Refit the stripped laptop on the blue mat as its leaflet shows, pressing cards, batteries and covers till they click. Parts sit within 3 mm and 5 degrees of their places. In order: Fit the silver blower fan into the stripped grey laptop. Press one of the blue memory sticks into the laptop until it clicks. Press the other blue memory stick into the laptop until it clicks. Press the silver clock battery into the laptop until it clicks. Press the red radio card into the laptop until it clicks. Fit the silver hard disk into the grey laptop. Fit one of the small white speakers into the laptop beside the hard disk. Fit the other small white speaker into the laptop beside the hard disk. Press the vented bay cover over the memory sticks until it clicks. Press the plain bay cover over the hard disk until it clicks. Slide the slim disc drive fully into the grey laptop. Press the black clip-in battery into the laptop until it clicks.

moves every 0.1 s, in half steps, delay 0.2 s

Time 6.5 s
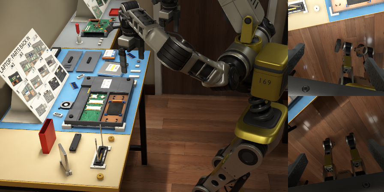C533 R520690658500600500552500586110e578647700 L482684583500600500551500586110e517641521

hold
R500506500 L500506500
R500520500e500518500 L500520500e500518500
R500536500e500536500 L500536500e500536500
R500548500e500546500 L500548500e500546500
R500548500e500546502 L500548500e500546498
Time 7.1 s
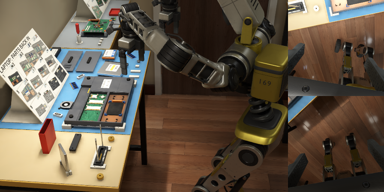C533 R520695658500600500552500586110e578651700 L482689583500600500551500586110e516645521

R500544500e500544500 L500544500e500544500
R500532500e500538498 L500532500e502540502
L500514500
R500502500
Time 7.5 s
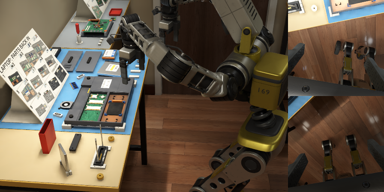C533 R520704658500600500552500586110e578660700 L482698583500600500551500586110e516654521

hold
hold
hold
hold
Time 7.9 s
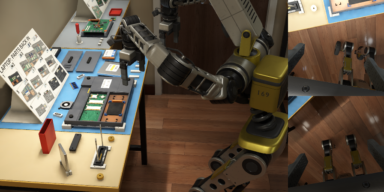C533 R520704658500600500552500586110e578660700 L482698583500600500551500586110e517654521

B506500507
B516500518
B529501532
R496502500 L496502500 B540502544
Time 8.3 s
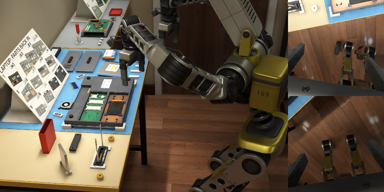C533 R517704657500600500550500587110e573661701 L481698582500600500549500587110e516654521

B549502554
L498502498 B557503562
R498500500 B562504569
B566504573
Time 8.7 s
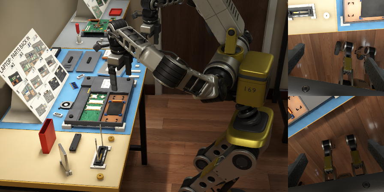C533 R491704652500600500536500593110e540660704 L467698572500600500536500593110e511655517

B567504575
B566505574
B563505570
B557504564
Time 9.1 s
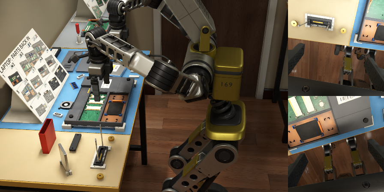C533 R456704639500600500515500599110e493660700 L450698555500600500514500599110e506655511

B550503556
R502500500 B541502546
B531501535
B519500522
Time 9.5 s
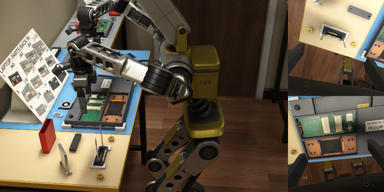C533 R432704623500600500498500600110e458660689 L439698539500600500497500600110e502655505

R504498502 L502498502 B508500509
R504498504
hold
hold
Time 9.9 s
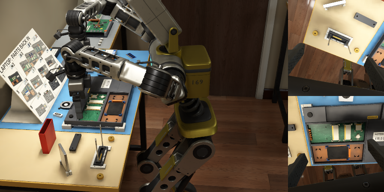C533 R427704619500600500494500600110e450661686 L437698536500600500493500600110e501654504

hold
hold
R494506501
R480520504498504500500e490518503
R461540507498508500500e479540508
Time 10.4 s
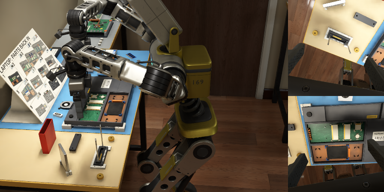C533 R426704619500600500494500600110e450661686 L438698536500600500494500600110e501654504

R447560514496512500500e471558510
R436580521496516500500e471572516
R434596527498518500500e471584516
R435606531500518500500e475588514
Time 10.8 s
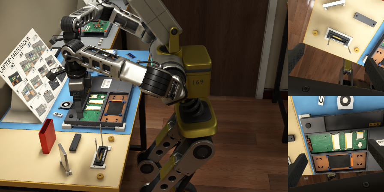C533 R416716622500600498502502600110e445672688 L437698536500600500493500600110e501655504

R445608535502518500500e483584517
R457600537504516502500e491576517
R469580532504514502500e497560516
R480554522502510500500e499538510
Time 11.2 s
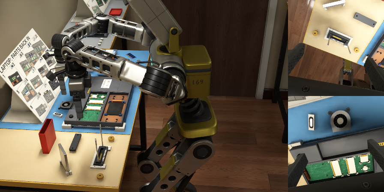C533 R404739629500600499515501599110e440690691 L437698536500600500494500600110e501654504

R491526511e498520502
hold
hold
R500500500
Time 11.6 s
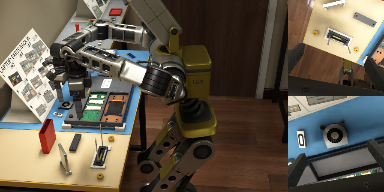C533 R402746632500600500519500598110e440695693 L437698536500600500494500600110e501654504

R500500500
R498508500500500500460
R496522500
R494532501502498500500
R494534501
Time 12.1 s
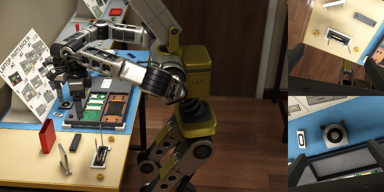C533 R401747632500600500519500598089e440696693 L438698536500600500494500600110e501654504

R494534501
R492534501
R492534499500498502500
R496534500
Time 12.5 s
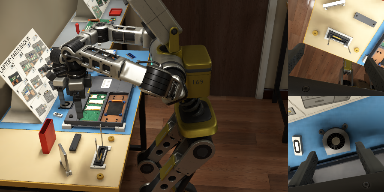C533 R400754632500600501519499598070e440700692 L437698536500600500493500600110e501654504

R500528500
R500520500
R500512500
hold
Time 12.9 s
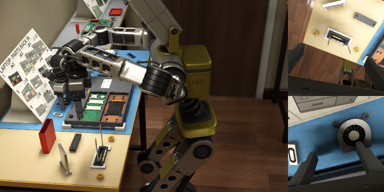C533 R399760632499600501518499598070e440702691 L437698536500600500494500600110e501654504

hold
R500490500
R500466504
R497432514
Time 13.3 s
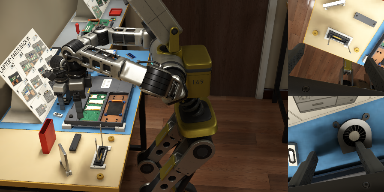C533 R399760632499600502518499598070e440702691 L438698536500600500494500600110e501654504

R498418528498498500500
R496444542498494500500
R496478546
R497498532
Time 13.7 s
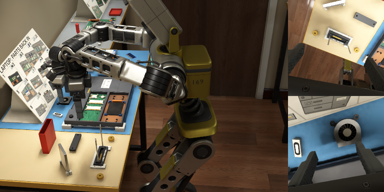C533 R399747636499600500516500599070e441696696 L438698536500600500493500600110e501654504

R499500510500498500500
R500500500
hold
R500502500
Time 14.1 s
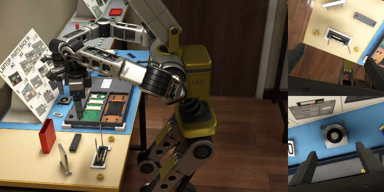C533 R398746642499600500514500599070e442696699 L437698536500600500494500600110e501654504

R496514500
R494528499
R492536501
R492536501500498498500
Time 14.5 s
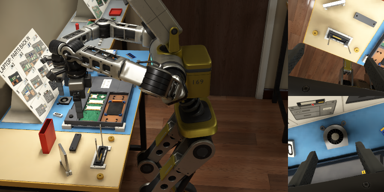C533 R397749642499600500514500599070e442697699 L437698536500600500494500600110e501654504

R492536501
R494534499
R496534500
R498532500
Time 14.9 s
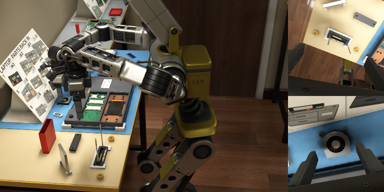C533 R396756642500600500513500599070e442701697 L437698536500600500494500600110e501654504

R500524500
R500514500
R500506500
hold
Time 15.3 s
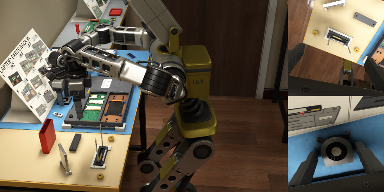C533 R396761642500600500513500599070e442703697 L437698536500600500494500600110e501654504

hold
R500500500
hold
R500500500500500500460
R500500500500500500460
R500500500500500500460
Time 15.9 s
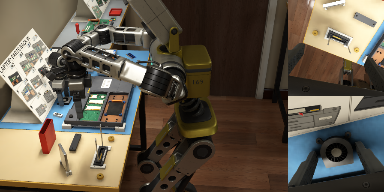C533 R396762642500600500513500599055e442703697 L437698536500600500494500600110e501654504

R500500500500500500490
R500500500500500500490
R500500500500500500490
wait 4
R500480498
R503458492500504500500
R513436469500522500500
R523430446500540500500
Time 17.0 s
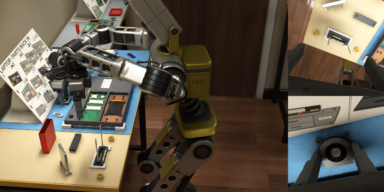C533 R396759641500600500514500599054e442701697 L437698536500600500494500600110e501654504

R534440433502554500500
R544462431502564500500
R552482436500570500500
R553494442498572500500e496490478
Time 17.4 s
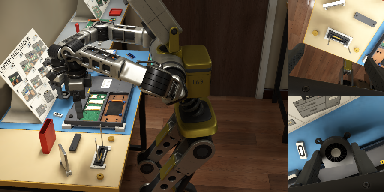C533 R401746630500600501544499590054e439696690 L437698536500600500493500600110e501654504

R555498446498572500500e496486476
R557498449500572500500e496490474
R561500449500572500500
R561498449500570500500
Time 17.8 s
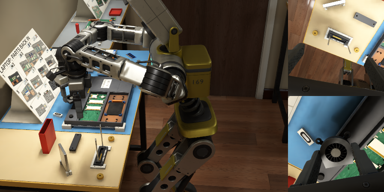C533 R413745618500600500583500556054e438693684 L437698536500600500493500600110e501655504

R561498449500566500500
R559498449500562500500
R548500456498548500500
R533500467498532500500
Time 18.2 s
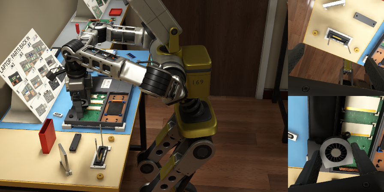C533 R426744607500600501600500510054e438692676 L437698536500600500494500600110e501654504

R518500481500518500500
hold
hold
hold
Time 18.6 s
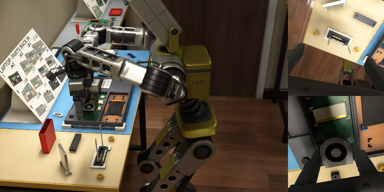C533 R432744601500600501599500489054e438692672 L437698536500600500494500600110e501654504

hold
R498514502
R498530502
R500536502
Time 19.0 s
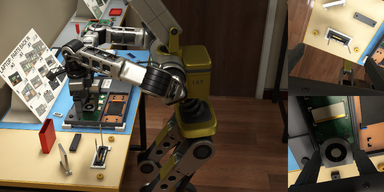C533 R432745601500600501599500489054e437692673 L437698536500600500494500600110e501655504

R500534500
R500528500
R500520500
R500512500
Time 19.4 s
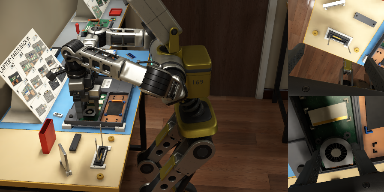C533 R431753601500600501599500489054e437696673 L437698536500600500493500600110e501655504

R500510500
R500510500
R500510500
R500508500
